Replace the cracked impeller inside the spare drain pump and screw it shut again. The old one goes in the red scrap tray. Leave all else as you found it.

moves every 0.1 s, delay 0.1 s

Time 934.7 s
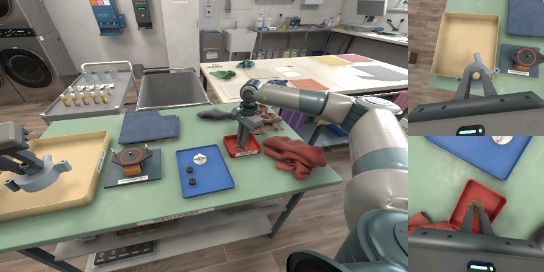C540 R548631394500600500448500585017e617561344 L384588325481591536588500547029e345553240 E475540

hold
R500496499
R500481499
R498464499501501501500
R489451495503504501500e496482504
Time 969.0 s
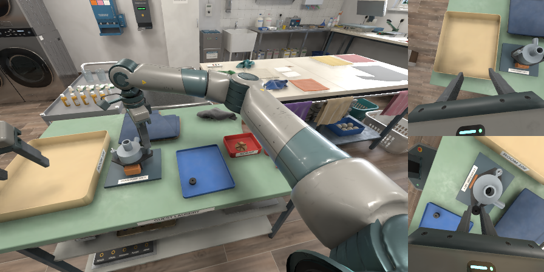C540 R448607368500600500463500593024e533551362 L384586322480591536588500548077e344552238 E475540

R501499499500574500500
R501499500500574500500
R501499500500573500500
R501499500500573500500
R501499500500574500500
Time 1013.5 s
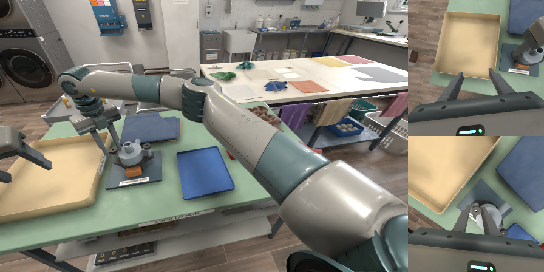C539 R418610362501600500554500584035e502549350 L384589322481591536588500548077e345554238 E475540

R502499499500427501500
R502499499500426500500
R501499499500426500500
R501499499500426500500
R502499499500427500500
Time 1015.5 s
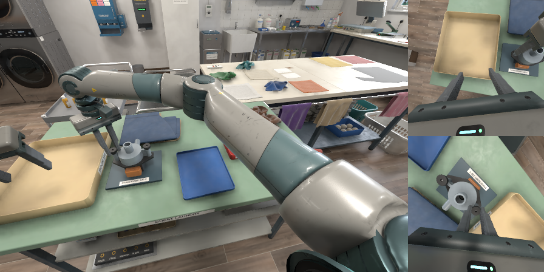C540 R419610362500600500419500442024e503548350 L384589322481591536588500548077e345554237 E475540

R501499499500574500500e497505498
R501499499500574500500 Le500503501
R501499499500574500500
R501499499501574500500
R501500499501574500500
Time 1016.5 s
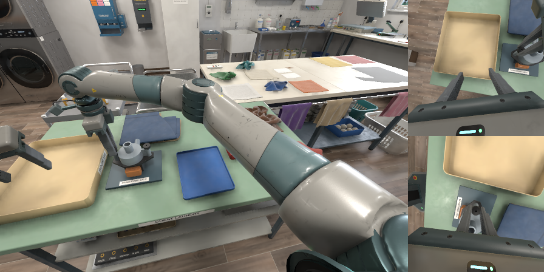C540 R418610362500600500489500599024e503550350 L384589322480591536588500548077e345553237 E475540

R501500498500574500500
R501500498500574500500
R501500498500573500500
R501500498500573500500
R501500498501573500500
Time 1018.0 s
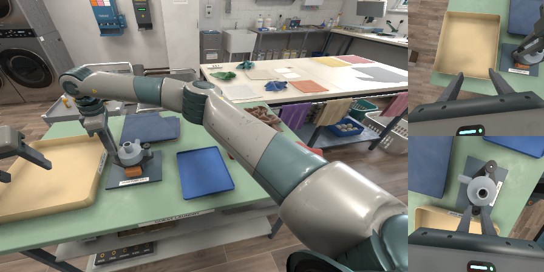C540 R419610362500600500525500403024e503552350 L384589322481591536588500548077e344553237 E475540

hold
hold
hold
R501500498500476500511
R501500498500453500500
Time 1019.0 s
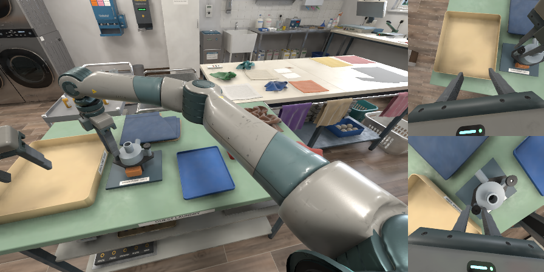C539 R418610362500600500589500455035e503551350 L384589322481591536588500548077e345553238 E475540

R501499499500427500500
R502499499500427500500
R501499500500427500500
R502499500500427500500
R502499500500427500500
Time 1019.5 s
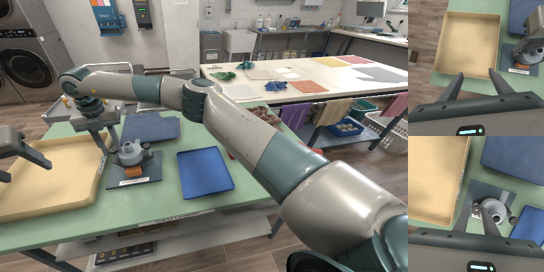C539 R418610362501600500584499554035e503550350 L384589322481591536588500548077e345553238 E475540

R502498499499426500500
R501498499499426500500
R501498499499427500500
R501499499500427500500
R502499499500427500500
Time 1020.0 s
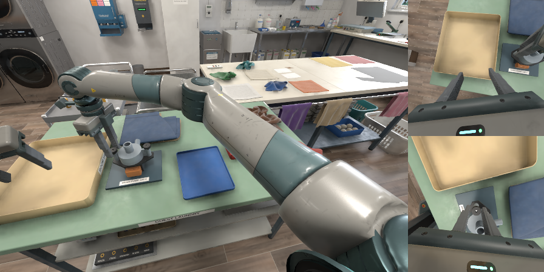C539 R418610361501600500497500600035e502549350 L384589322481591536588500548077e345553238 E475540

R502499500500427500500
R502499500499427500500
R502499500499427500500
R501499499499427500500
R501499499500427500500
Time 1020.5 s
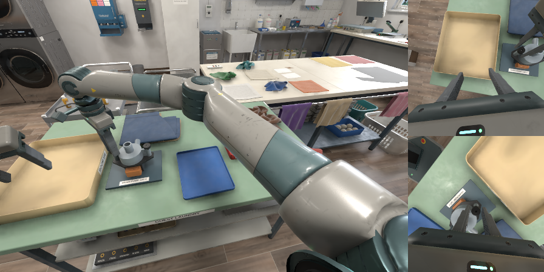C539 R419610362501600500412501548035e503548350 L384589322481591536588500548077e345553238 E475540

R501498499500427500500
R502498499500426500500
R502498499500426500500
R502499499499427500500
R501499499499427500500
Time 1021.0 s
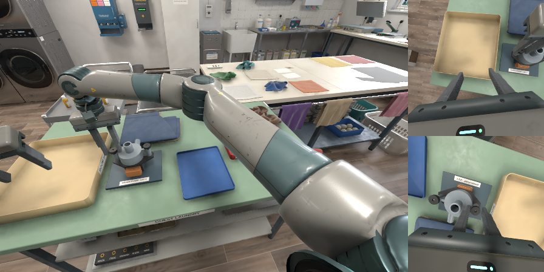C539 R419610362500600500414501449035e503548350 L384589322481591536588500548077e345553238 E475540

R501499500500435500465
R501499499500473500500
R502499499500517500500
R501499498500551500500
R501499498500567500500
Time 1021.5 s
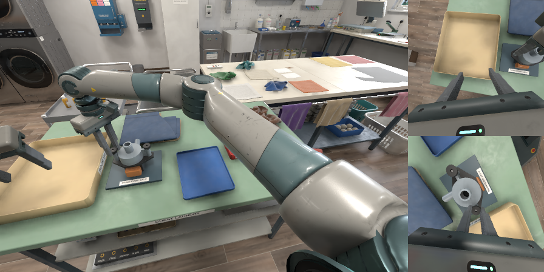C540 R418610362501600500445501417024e503548350 L384589322481591536588500548077e345553237 E475540

R501499498500572500500e496506498
R501499498501574500500
R501499498501574500500
R501499498501574500500
R501499498501574500500
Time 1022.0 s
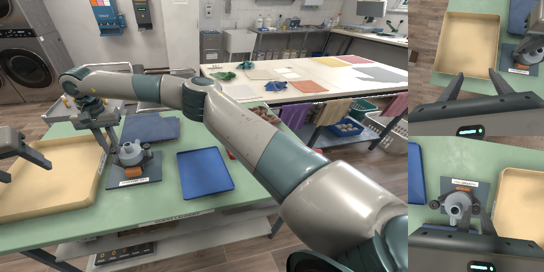C540 R418610362501600500400501502024e502549350 L384590322480591536588500548077e344554237 E475540

R501499498500574500500
R501499498500574500500
R501499498500574500500
R501499498500574500500
R500499498500574500500
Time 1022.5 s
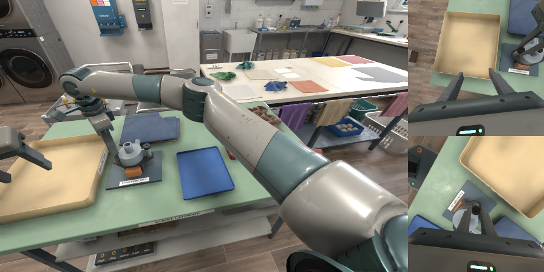C540 R419610362501600500450500587024e503549350 L384590322481591536588500548077e344554237 E475540

R500499498500575500500
R500499498501575500500
R500499498501574500500
R500499498501574500500
R500499498501574500500
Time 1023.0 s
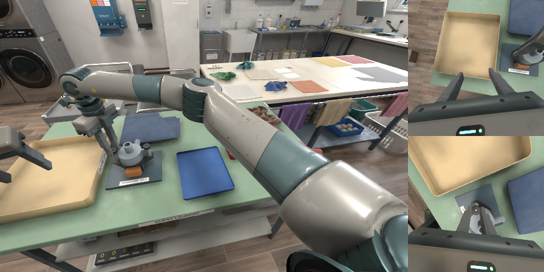C540 R419610362501600500549500587024e502550350 L384590322481591536588500548077e344554237 E475540

R500499499501574500500
R500499499501574500500
R501499499501575500500
R501499499501575500500e498507499
R501500499501575500500
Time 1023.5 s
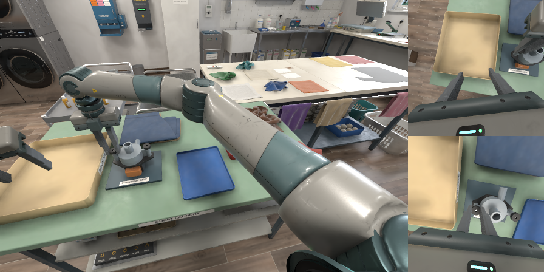C540 R419610362500600499600500502024e503550350 L384590322481591536588500548077e345554237 E475540

R501500499501574500500
R501500499501574500500
R501500499500574500500
R501500499500570500500
R501500499500552500500
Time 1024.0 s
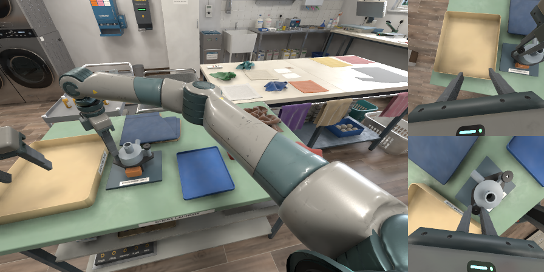C539 R418610362500600500553500415024e503552350 L384590322481591536588500548077e345554237 E475540

hold
hold
hold
hold
hold
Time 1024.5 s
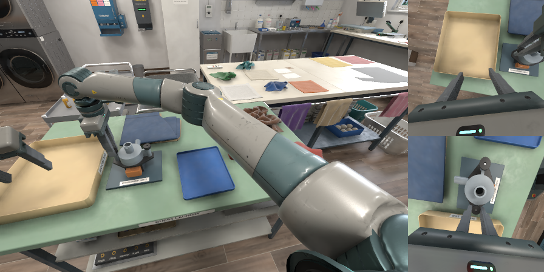C540 R418610362500600501523501403025e502552350 L384590322481591536588500548077e345554237 E475540

R503500499500502500519
hold
R502499499
hold
R501490499
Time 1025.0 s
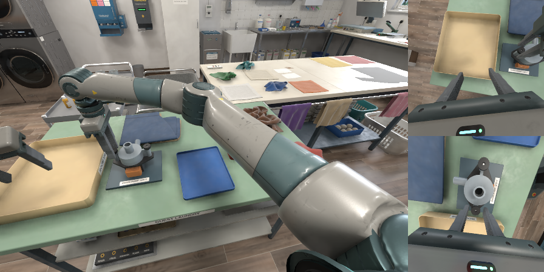C539 R419611362500600501521501402044e502552350 L384590322481591536588500548077e345554238 E475540

R501475499
R505459499500499501507
R511449497502496503500
R520452495504492504515
R529463492507487506500
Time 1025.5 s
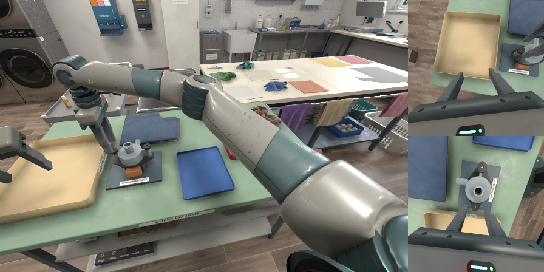C539 R420598361499600502523502403064e506544352 L385590322481591536588500548077e345554238 E475540

R536477491509484507515
R540485490510482508500
R541489489510481508516
R541490489510481507500
R540491488511482507514
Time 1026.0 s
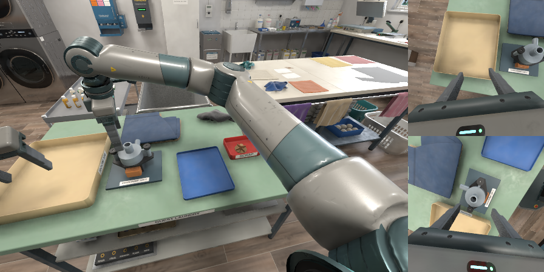C540 R434589358487598514543518412097e527543360 L384590322481591536588500548077e344554237 E475540

R539491489511482506500
R537491489511484505510
R533492491510485504500
R529493492509488503507
R525494493508490503500
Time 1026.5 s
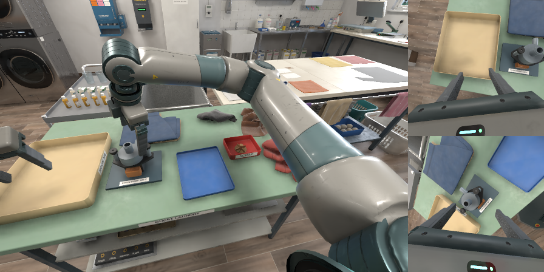C539 R448586353474593525560536429128e545543363 L384590322481591536588500548077e344554237 E475540

R519495494506492502500
hold
hold
hold
hold
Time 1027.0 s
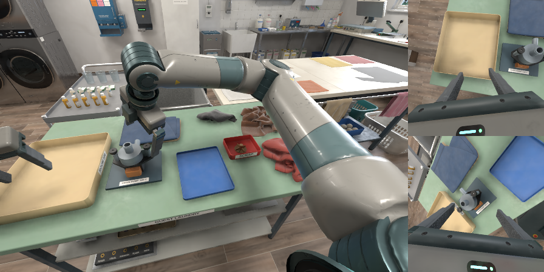C539 R454585352470591528565542437128e550543364 L384590322481591536588500548077e344554237 E475540

hold
hold
hold
hold
hold
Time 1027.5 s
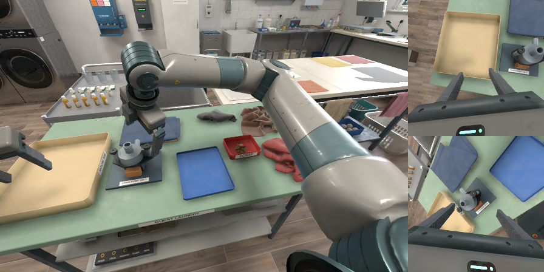C539 R454585352470591528565541437128e550542364 L384590322481591536588500548077e344554237 E475540

hold
hold
hold
hold
hold
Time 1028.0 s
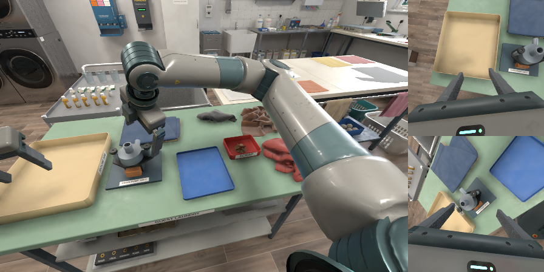C539 R454585352470591528565541437128e551542364 L384590322481591536588500548077e344554237 E475540

done
